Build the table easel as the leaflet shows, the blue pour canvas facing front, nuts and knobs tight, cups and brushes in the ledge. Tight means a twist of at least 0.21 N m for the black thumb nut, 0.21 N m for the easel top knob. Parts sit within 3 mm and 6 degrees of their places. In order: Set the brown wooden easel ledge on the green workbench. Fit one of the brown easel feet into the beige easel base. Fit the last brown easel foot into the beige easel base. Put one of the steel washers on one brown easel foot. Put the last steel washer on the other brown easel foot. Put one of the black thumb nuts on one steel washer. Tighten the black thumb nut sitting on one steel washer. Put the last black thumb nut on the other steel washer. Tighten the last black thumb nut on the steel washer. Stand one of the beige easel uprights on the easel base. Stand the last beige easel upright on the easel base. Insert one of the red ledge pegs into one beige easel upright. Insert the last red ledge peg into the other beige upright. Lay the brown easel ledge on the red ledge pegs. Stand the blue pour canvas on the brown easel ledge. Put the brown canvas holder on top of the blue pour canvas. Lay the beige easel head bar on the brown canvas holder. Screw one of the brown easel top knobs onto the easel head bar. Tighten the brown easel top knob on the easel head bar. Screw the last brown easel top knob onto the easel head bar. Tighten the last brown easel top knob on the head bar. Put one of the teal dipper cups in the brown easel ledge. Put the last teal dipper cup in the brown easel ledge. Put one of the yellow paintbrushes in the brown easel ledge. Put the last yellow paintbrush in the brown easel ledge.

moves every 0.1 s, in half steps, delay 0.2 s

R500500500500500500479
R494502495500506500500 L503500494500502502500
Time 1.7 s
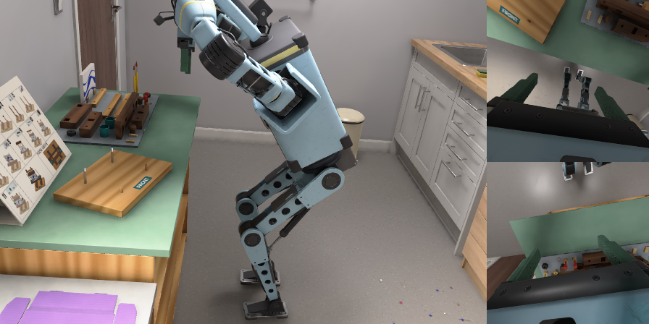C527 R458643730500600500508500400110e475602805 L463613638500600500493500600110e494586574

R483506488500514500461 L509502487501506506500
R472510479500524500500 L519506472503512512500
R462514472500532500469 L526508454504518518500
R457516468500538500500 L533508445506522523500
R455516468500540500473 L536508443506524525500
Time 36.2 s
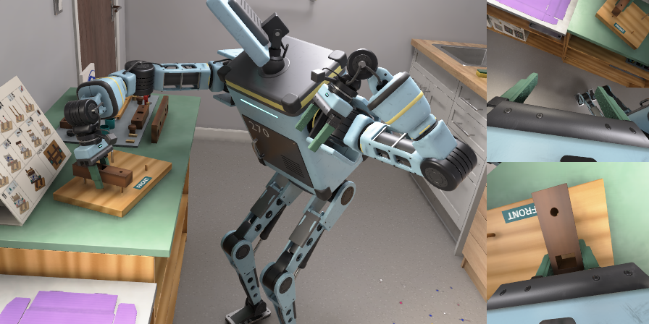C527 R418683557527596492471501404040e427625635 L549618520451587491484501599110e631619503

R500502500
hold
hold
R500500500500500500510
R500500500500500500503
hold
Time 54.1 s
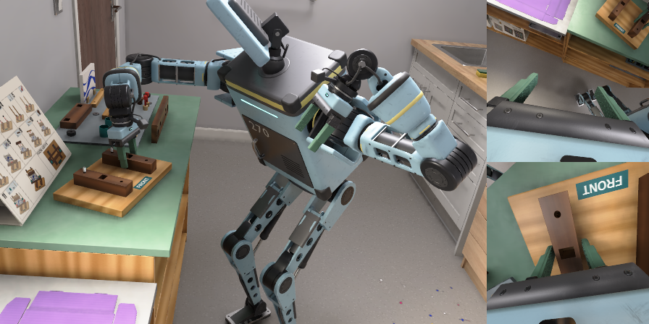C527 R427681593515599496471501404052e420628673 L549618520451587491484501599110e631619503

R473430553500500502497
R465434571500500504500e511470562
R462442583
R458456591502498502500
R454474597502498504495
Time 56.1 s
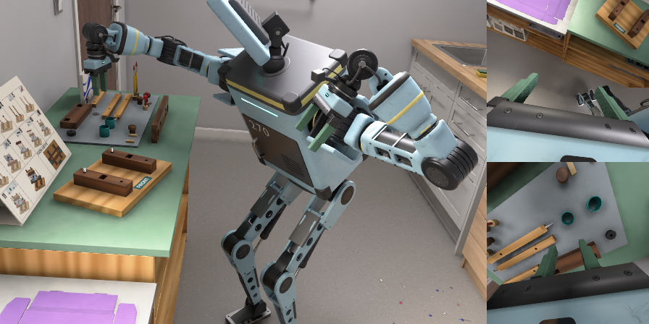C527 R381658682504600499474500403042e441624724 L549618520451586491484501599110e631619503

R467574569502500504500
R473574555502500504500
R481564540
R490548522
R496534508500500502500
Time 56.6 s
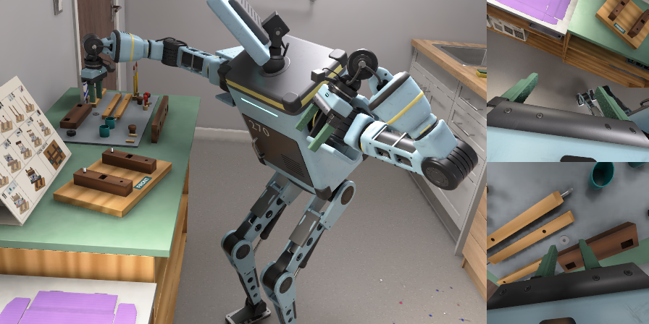C527 R371675702501600500475500403042e444626727 L549618520451586491484501599110e631619503

R498518500
R500506498
hold
hold
hold
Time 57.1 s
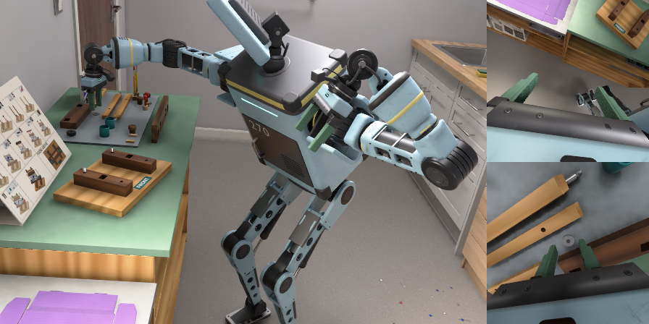C527 R369683705500600500475500403042e444627727 L549618520451586491484501599110e631619503

hold
hold
R500498500
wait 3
R500510500
R500518500502498500500
R498524500
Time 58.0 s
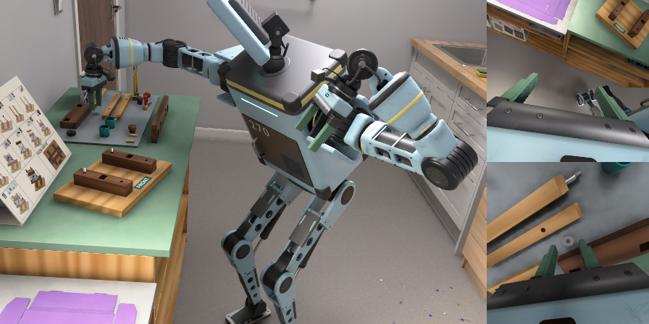C527 R369682705500600500475500403042e444627727 L549618520451587491484501599110e631619503

R498524498
R500520500
R500516500
R500510500
R500506500
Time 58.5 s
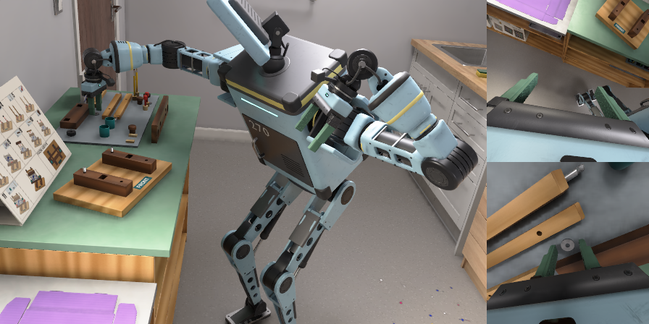C527 R369688705500600500476501403042e444628727 L549618520451587491484501599110e631619503

hold
R500500500500500500460
R500498500500500500460
R500500500500500500468
R500500500
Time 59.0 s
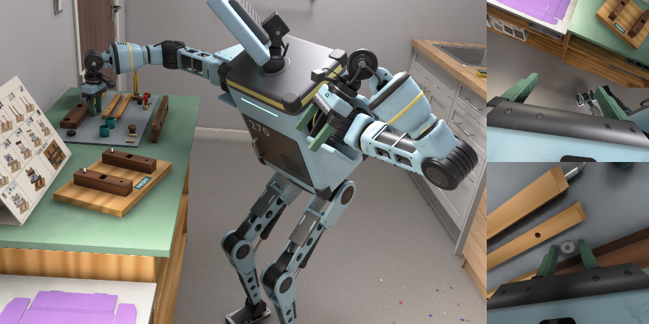C527 R369689705500600501476501403032e444628726 L549618520451586491484501599110e631619503

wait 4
R500502500
hold
hold
R500490500
R502476498
R502464492500504500500
R506462478500508500500
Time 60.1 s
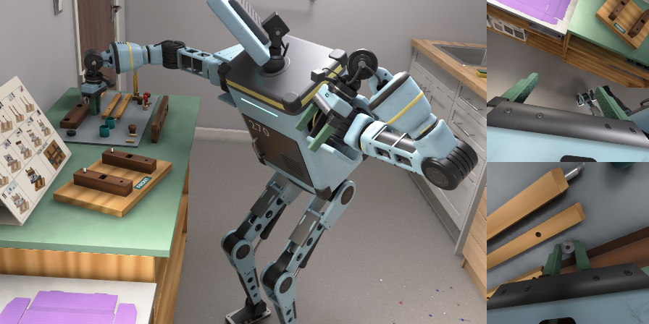C527 R369688704500600500476500403025e444628726 L549618520451587491484501599110e631619503

R511472448500516500500
R516482420500524500500
R518488404500530500500
R520488398498534500500
R520488398498534500500
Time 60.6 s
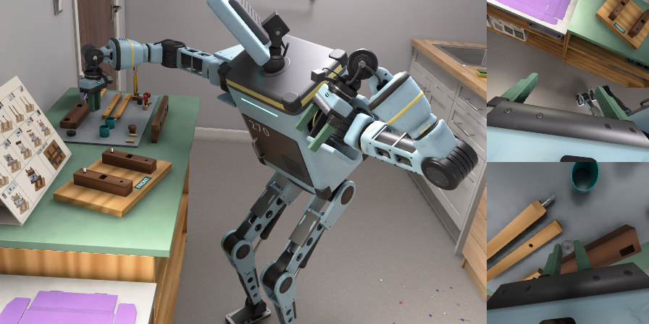C527 R372680692500600501462501407025e443627726 L549618520451587491484501599110e631619503

R522488398500534498500
R522488396500534498500
R520488396498534500500e467496459
R520488396498534500500e467496453
R520486396500534500500
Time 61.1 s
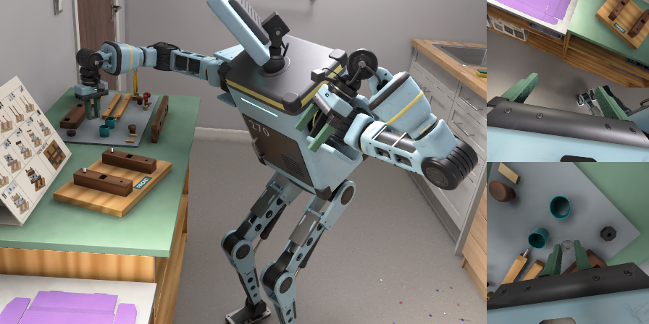C527 R379677664500600501435501424025e436629718 L549618520451587491484501599110e631619503

R522490398500534500500
R520488396500534500500
R520488398500534500500
R520488396500534500500
R522488396498534500500
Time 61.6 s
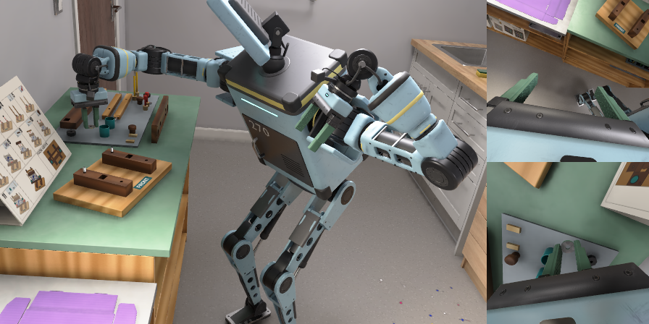C527 R385674636501600501415501448025e428629703 L549618520451587491484501599110e631619503

R520488398498534500500e478494424
R520488398500532500500e480492414
R520488396500532500500e484488410
R522486396500534502500e490492410
R522486396500534502500e496494408
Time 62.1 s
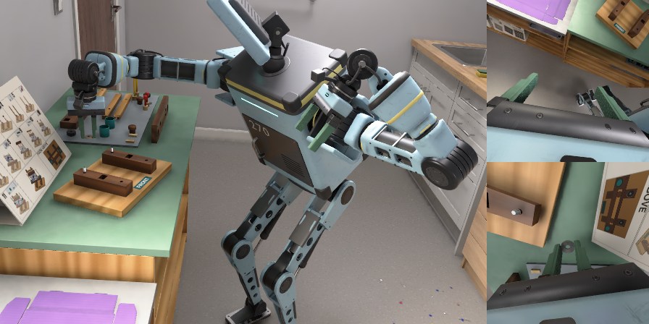C527 R391671609501600500403501476025e421628682 L549618520451587491484501599110e631619503

R520488398498534500500e500492404
R518488398498534500500
R520488398500534502500
R520488398500532502500
R520490406500530502500
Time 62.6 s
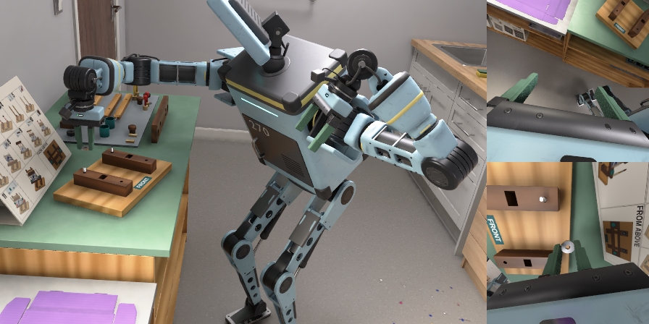C527 R397667581501600500400501508025e421625656 L549618520451587491484501599110e631619503

R516496424498526500500
R509510456498516500500
R502520484
R498518498
hold
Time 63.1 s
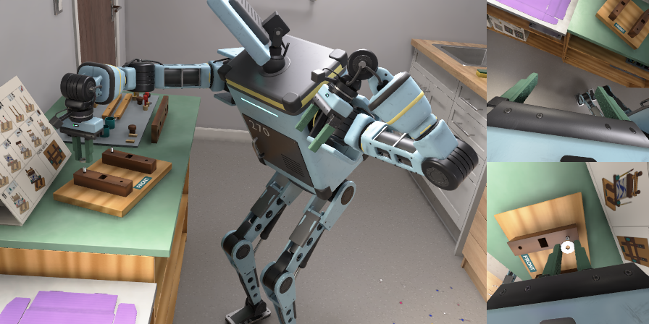C527 R402667562501600500405501530025e427623635 L549618520451587491484501599110e631619503

R500500500
hold
hold
R500504500502500500500
R502508500
R502510500
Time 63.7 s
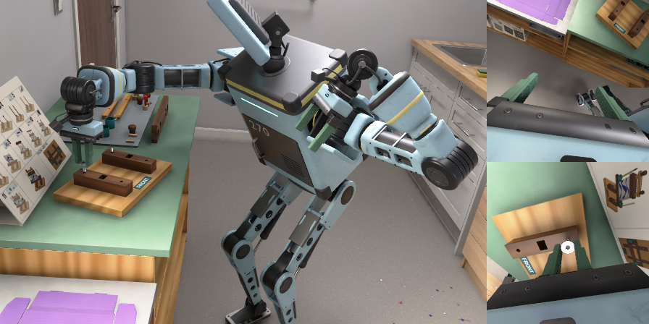C527 R402669562501600500404501530025e427625635 L549618520451586491484501599110e631619503

R500510500
hold
hold
hold
R500504500
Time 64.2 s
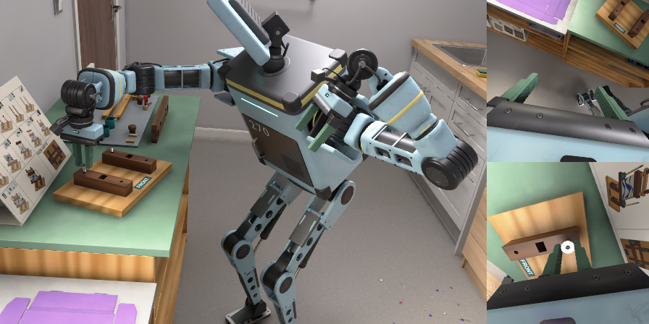C527 R402671562501600500404501530025e427626634 L549618520451587491484501599110e631619503

R500508500
R500512502
R500512502
R500514500
R500516500
R500516500
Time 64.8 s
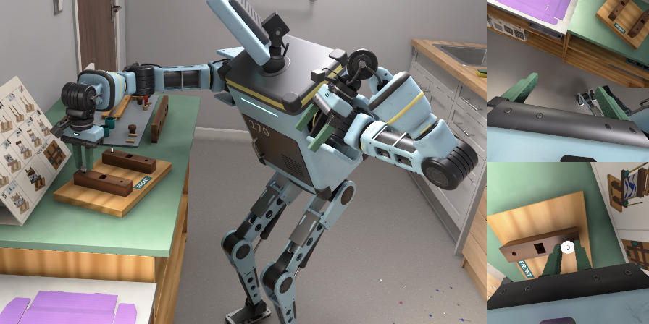C527 R402673562501600500404501529025e427627635 L549618520451587491484501599110e631619503

R500512500
hold
hold
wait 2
R500502500500500500514
hold
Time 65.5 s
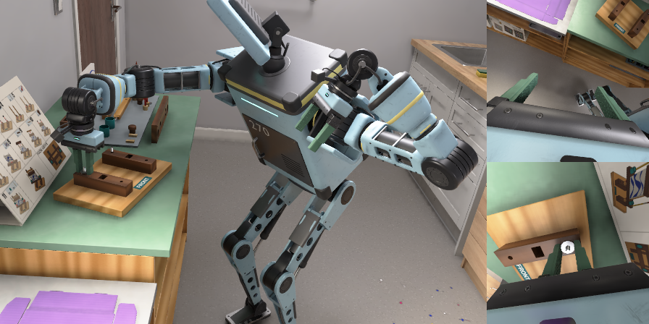C527 R402676562501600500404501530025e427628635 L549618520451586491484501599110e631619503

hold
hold
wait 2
R500488500
R500474502
R502458518
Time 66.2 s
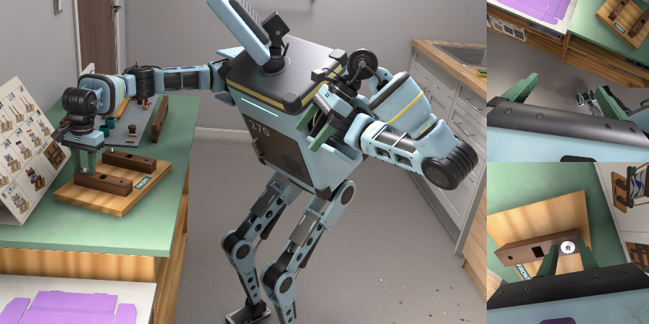C527 R402676562501600500404501530039e427628635 L549618520451586491484501599110e631619503

R505454538500504500500
R507464568500506500500
R508480594500508500500
R508492610500508500500
R510498612502508498500
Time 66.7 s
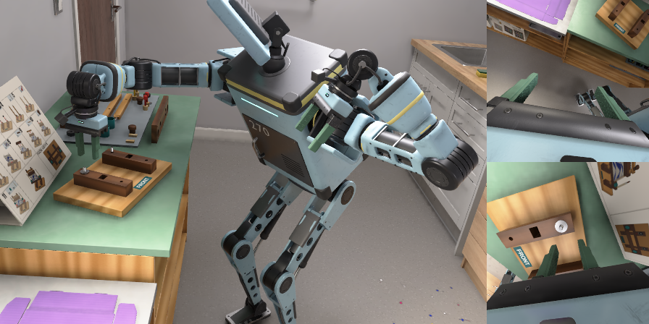C527 R403667572500600500405500532039e424625644 L549618520451586491484501599110e631619503

R512502610502508498500
R512502610502508498500
R510500612500508498500
R510500612500508500500
R510502612502508500500
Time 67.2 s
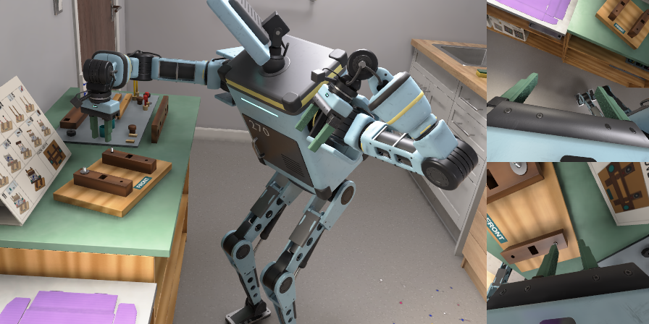C527 R405666602500600500408500539039e420627673 L549618520451586491484501599110e631619503

R510500610502508498500
R510500608500508498500
R510500610500508498500
R510500610500506500500
R510500610500508500500
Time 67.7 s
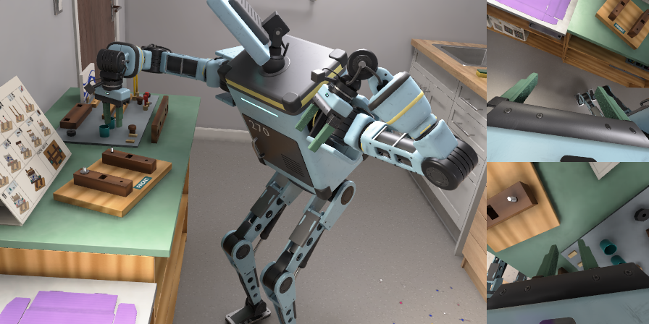C527 R407666631500600500411500546039e427628702 L549618520451586491484501599110e631619503

R512500610502508498500
R510500608502508498500
R508500608500508500500
R510500610500508500500e577494570
R512498610500508500500
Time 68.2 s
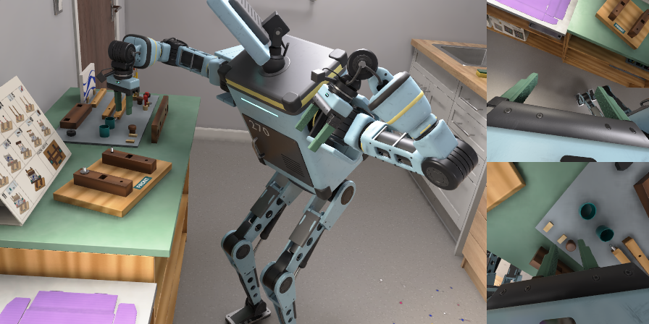C527 R408666661500600501415500552039e443626726 L549618520451586491484501599110e631619503

R510498608500508500500
R508500608502508500500
R508502610502508500500e575502538
R510500610500508500500
R510500608500508500500
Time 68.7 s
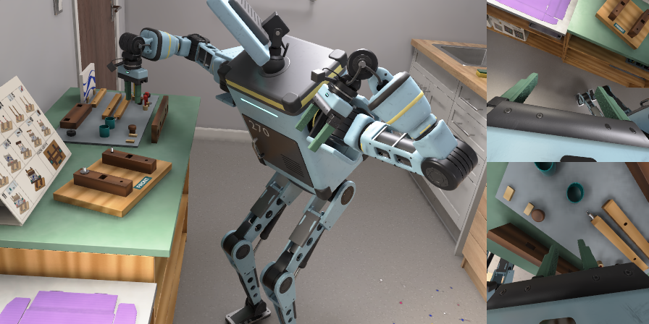C527 R410666691500600501419499559039e465624742 L549618520451586491484501599110e631619503

R510500610500508500500
R510500608500508500500
R510500608502508500500e546500511
R510500610502506500500e542506509
R510500610500506500500e536504507
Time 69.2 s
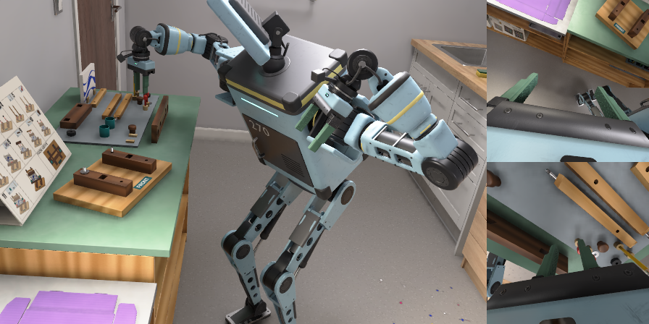C527 R412665720500600500424500564039e483623749 L549618520451586491484501599110e631619503

R510504604500508500500e530500505
R506520580502506500500
R503542552502504500500
R503560524
R502568508e506514500
